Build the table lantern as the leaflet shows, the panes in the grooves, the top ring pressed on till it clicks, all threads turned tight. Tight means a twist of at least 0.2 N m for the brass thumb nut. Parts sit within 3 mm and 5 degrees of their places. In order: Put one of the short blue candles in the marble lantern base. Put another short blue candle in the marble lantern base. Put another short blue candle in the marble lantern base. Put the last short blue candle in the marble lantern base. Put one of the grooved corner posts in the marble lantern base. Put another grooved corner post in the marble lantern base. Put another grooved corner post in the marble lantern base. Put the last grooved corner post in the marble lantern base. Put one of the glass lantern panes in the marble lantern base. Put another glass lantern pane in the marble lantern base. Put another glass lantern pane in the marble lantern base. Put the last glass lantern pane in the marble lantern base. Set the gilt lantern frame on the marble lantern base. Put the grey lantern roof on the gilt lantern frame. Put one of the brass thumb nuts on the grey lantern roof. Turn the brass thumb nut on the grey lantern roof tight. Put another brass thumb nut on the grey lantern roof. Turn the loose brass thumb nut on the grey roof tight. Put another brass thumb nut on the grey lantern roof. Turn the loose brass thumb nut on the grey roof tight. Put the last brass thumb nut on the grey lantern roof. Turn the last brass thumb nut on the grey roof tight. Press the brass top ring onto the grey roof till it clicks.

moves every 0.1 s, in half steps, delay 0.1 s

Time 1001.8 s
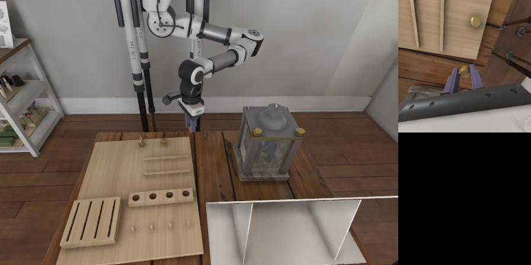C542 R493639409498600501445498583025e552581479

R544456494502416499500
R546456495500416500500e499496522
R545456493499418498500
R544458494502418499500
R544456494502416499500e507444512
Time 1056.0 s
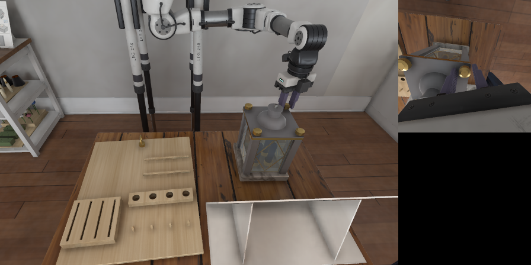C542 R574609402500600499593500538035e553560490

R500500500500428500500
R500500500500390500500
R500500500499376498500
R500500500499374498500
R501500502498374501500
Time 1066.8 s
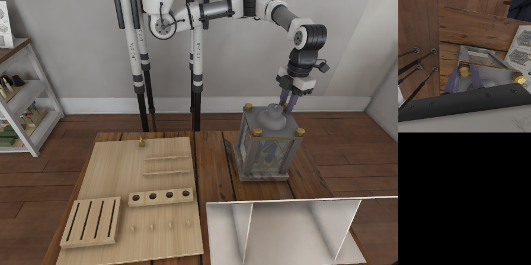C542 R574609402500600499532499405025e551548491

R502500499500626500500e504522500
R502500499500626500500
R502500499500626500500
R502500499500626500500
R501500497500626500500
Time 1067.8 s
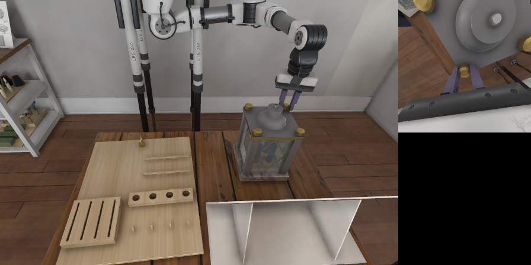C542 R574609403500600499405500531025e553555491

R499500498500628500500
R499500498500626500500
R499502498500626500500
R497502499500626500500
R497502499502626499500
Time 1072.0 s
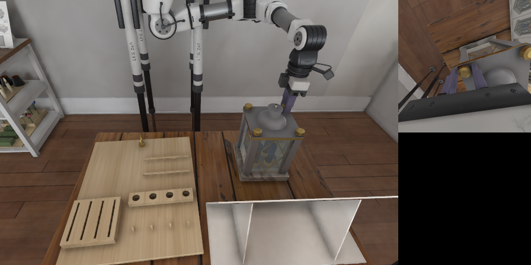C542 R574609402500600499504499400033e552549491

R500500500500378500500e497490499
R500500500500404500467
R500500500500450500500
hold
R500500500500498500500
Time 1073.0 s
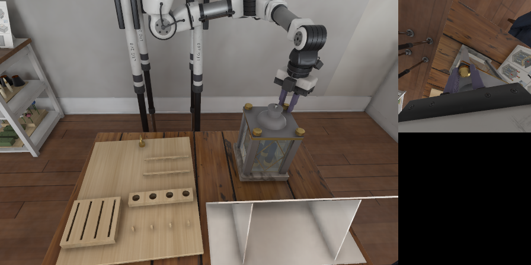C542 R574609402500600499564499423025e551547491

R500500500500612500500
R500500500500614500500
R502500499502614499500
R502500499502614499500
R502500499500614500500
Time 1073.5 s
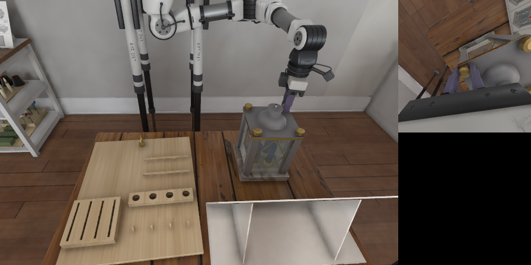C542 R574609402500600499471499404025e552550491

R502500499500614500500
R502500499500614500500e503518501
R501500497500614500500
R501500497500616500500
R501500497500616500500
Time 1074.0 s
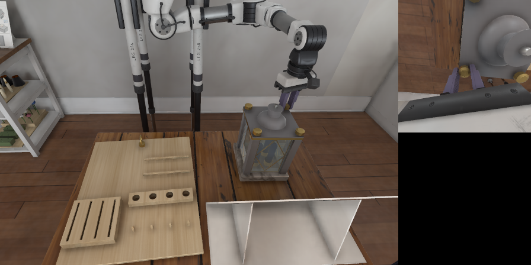C542 R574609403500600499404500472025e552554491

R501500497500614500500
R499500498500614500500
R499500498500614500500
R499500498500590500500
R499500498500548500500
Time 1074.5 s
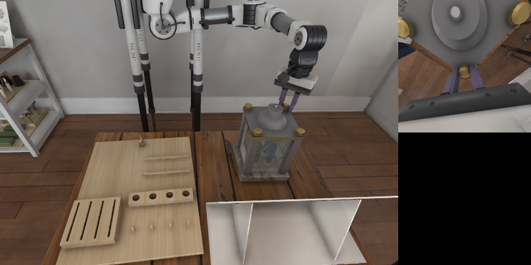C542 R574609402500600499424501565025e553556491

hold
hold
hold
R499500498500536500500
R500500500500564500500
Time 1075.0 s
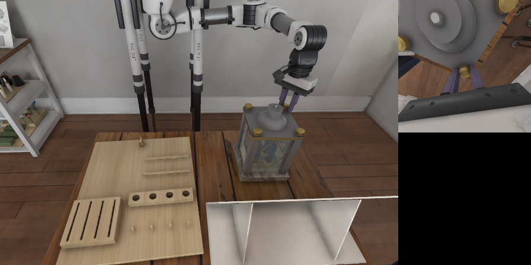C542 R574609402500600499434501575025e553556491

R500500500500554500500
hold
hold
hold
R500500500500536500500
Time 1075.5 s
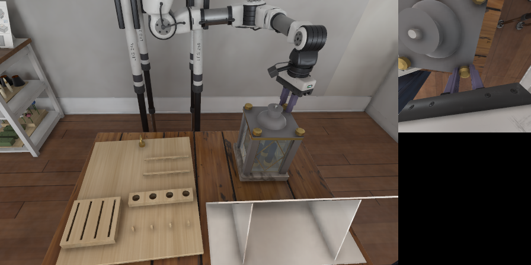C542 R574609402500600499459501591024e553557491

R500500500500566500500e501514502
R500500500500554500500
R500500500500522500500
hold
hold
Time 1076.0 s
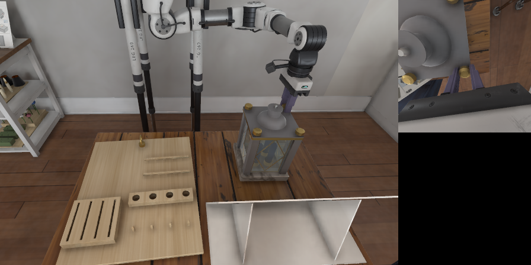C542 R574609402500600499488501599024e553559491

R500500500500502500516
hold
hold
hold
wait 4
R500472500
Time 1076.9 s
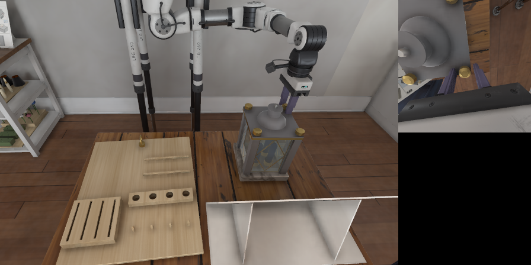C542 R574609402500600499489501599040e553559491

R496444500500502500490
R477422500500510500500
R449424501500518500500
R417442502500528500500
R393472502500536500500
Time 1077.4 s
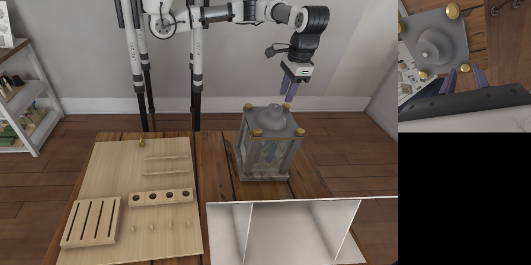C542 R569596402500600499496501600031e552552491

R376504501502540499500
R371528500503542501500
R369544501501544502500
R372552501501544502500
R372558501501544502500
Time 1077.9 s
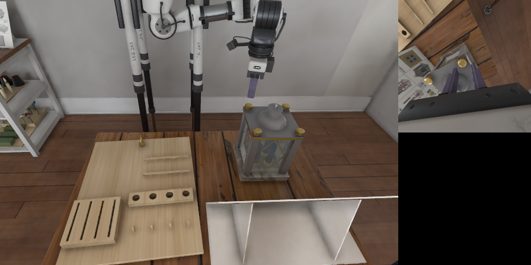C542 R539597403501600500530500596030e552552492

R372560498501542502500
R373560500499542503500
R373560500499542503500
R373560500501542502500
R373560500500542500500
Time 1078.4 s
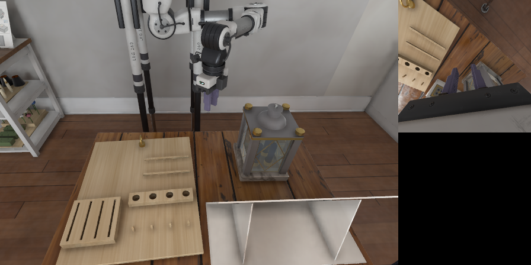C542 R506612404500600500563500578030e553559482

R373560500498542501500
R373558500499542503500
R373558500501542502500
R373560500501542502500
R373560500501540502500e446544374
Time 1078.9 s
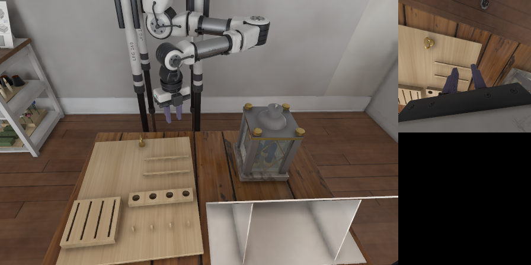C542 R474627405499600501587500550030e549565456

R376556501499540503500e440548382
R395548501498534501500e438538399
R418538501498528501500e447526425
R453522500e468518459
R481508500501506502500
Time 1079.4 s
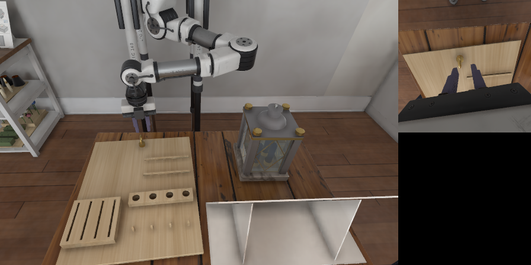C542 R447640406499600501598500520030e534574428

hold
hold
R500500500
hold
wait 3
R503516501499502498500
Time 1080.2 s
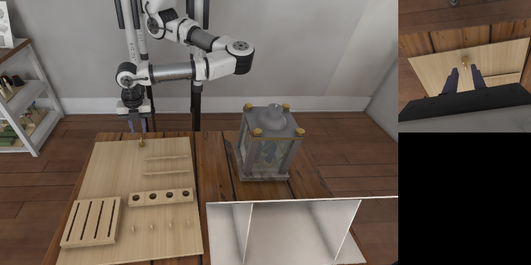C542 R444642406499600501598501518030e533575426

R503532501
R501546502499502498500
R500550500
R500546500
R500536500
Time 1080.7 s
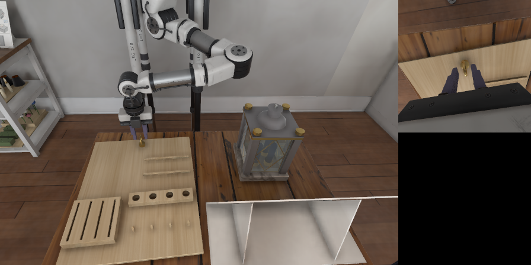C542 R445651406500600501599500516030e532578426

R500520500
hold
hold
R500500500498500501470
hold
R500500500500500500500
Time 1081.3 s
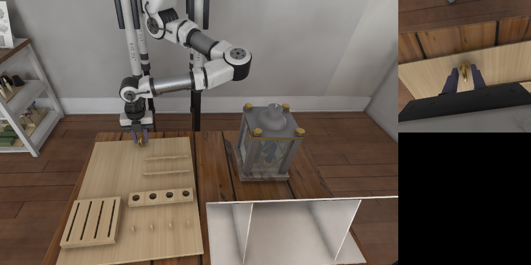C542 R445655406499600500599500516030e532580426

hold
hold
hold
hold
hold
R504472500500498500500
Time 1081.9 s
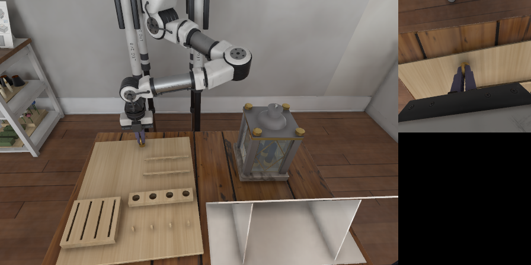C542 R445655406499600500599500516005e532580426

R513446499500496500500
R541428494500486500500
R573426488500474500500
R600424483500464500500e561458592
R613424482500460500500
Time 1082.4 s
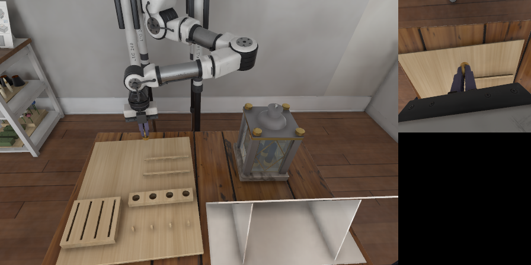C542 R452642405499600500597501526005e538572433

R618426482500458500500
R619426483501458497500
R618426482501458497500
R618426482500458500500
R618426482500458500500e516470579
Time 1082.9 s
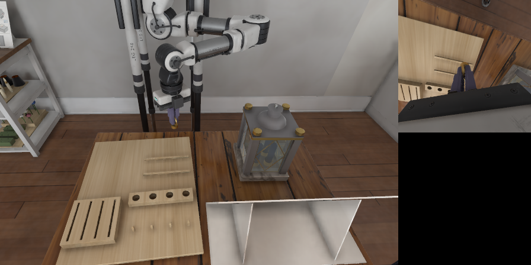C542 R481623400500600500581500558005e550561459

R618426482500458500500e508474563
R618426482499458498500
R616426483499458498500
R616428483500458500500
R616426483500458500500
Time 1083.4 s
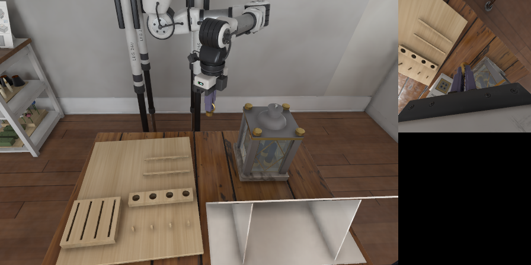C542 R511604394500600499554501584005e552553475

R616428483500458500500
R615426481499458498500
R615428481499458498500
R612430483501458497500
R598442484500464500500
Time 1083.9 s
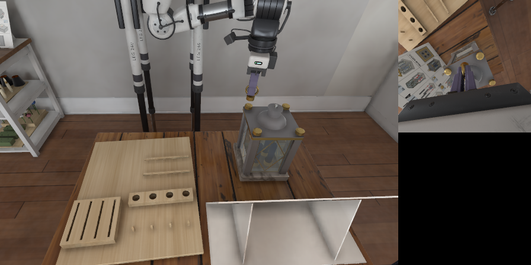C542 R540585389500600499520501598005e551545478

R579460487500472500500
R550494490499482498500
R527522495501490497500
R510526496
R503514498500498500500
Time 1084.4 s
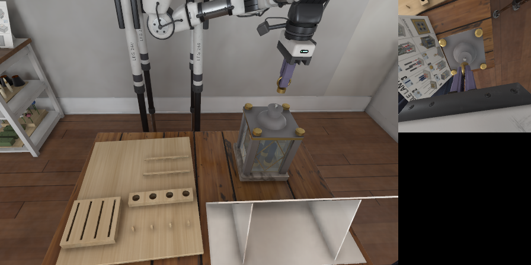C542 R558578386500600499498501600005e550541474

hold
hold
hold
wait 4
R498522501e506504506
R497544502501498502500
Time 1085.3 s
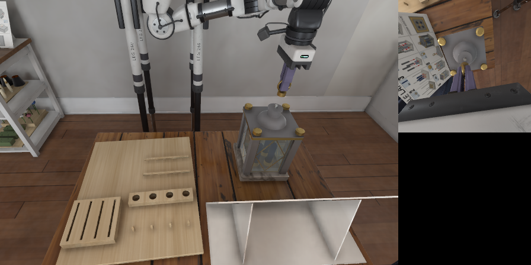C542 R559580386500600499497501600005e550542474

R497548502
R498540501
R500528500
R501522502
R501514502
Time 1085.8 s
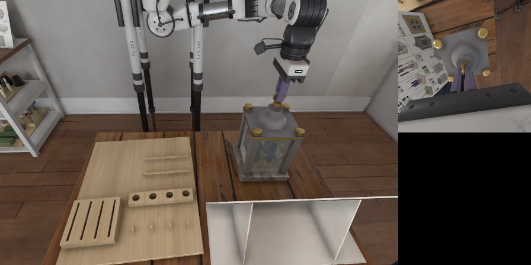C542 R558590386499600499496501600005e551546476

hold
hold
R502508499
R502512499
R502518499
R502522499
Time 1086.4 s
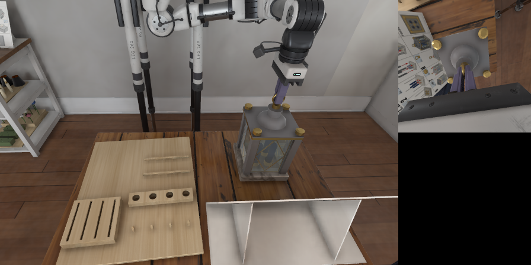C542 R558591386500600499496501600005e552547476

R502528499
R503530501
hold
R503528501501498502500
hold
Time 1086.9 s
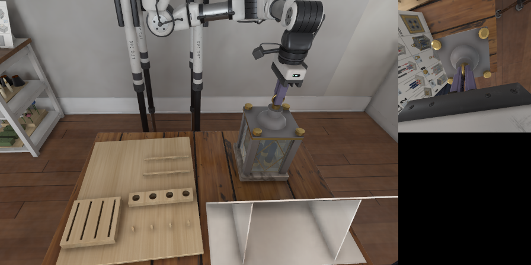C542 R558592386500600499496501600005e552547476

hold
R503526501
R503528501
R502530499
R502532499
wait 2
R503522501
R503514501501500502500
R503504501
R503496501
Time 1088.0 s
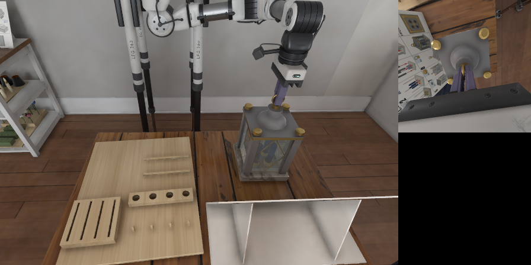C542 R558592386500600499496501600005e552547476

R502494499
hold
hold
R503494501500500500521
hold
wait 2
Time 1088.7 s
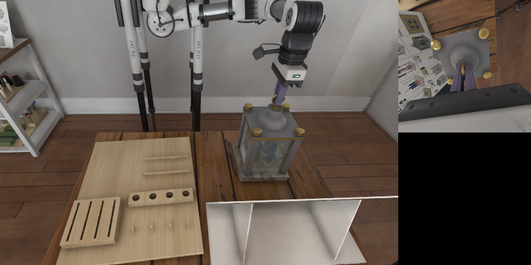C542 R558592386500600499496501600005e552547476

hold
hold
hold
hold
R500476500
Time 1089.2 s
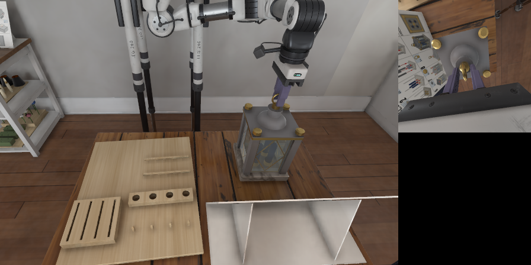C542 R558592386500600499496501600026e552547476

R500450500
R498426501
R500418507501500502540
R497416523501500502540
R497422542500500500540
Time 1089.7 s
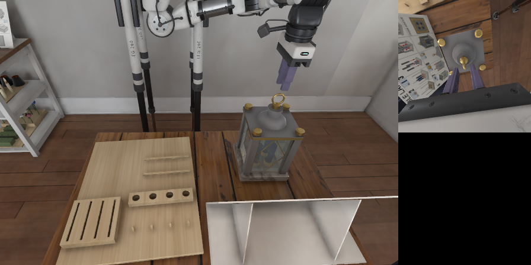C542 R558576387499600499496501600026e550540475

R496432559500500500539
R496440566500500500500
R494448560
R495458550
R496476528
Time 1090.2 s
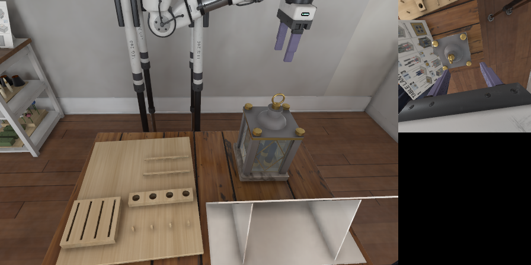C542 R557560401500600499496501600071e548533486

hold
R500500500
hold
hold
hold
